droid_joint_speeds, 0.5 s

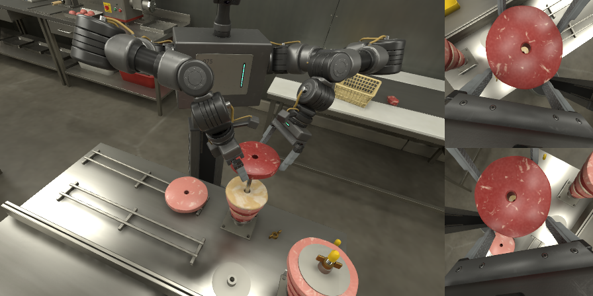R joints 119 19 -110 97 -50 34 -101, 524 -38 344, -8 41 -91, 98 17 -1, 106. L joints 114 30 -97 112 -61 18 -79, 500 85 343, 8 -41 -91, -98 -19 0, 106. Torso joints 855. Base. Camera 1002 -220 841, -72 21 -66, 20 98 9

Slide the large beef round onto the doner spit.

[-0.28, 0.00, -0.09, 0.06, 0.11, -0.31, -0.08, 0.06, -0.31, 0.00, -0.11, 0.05, 0.12, -0.34, -0.11, 0.06, 0.000, 0.000, 0.000, 0.000]
